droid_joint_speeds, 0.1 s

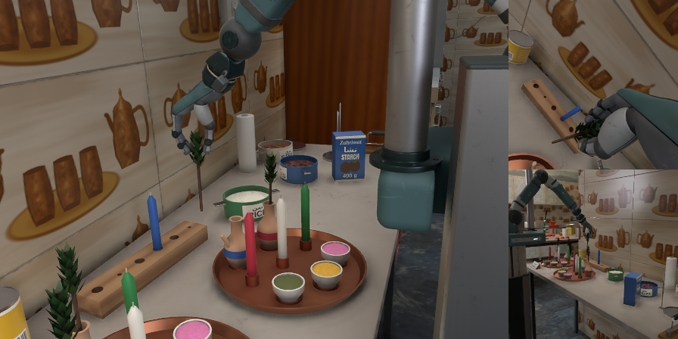R joints -81 29 107 7 -8, 137 577 291, 8 -1 -100, 4 100 -1, 26, tips 14 26 125, 25 66 126, 7 67 126. Torso joints 872. Base. Camera -639 168 529, 89 33 -32, 33 -94 -5

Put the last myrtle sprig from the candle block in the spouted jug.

[0.25, -0.29, 0.48, -0.19, -0.12, 0.88, 0.000, 0.000, 0.000, 0.000, 0.000, 0.000, 0.000, 0.000, 0.000, 0.000, 0.000, 0.000, 0.00]
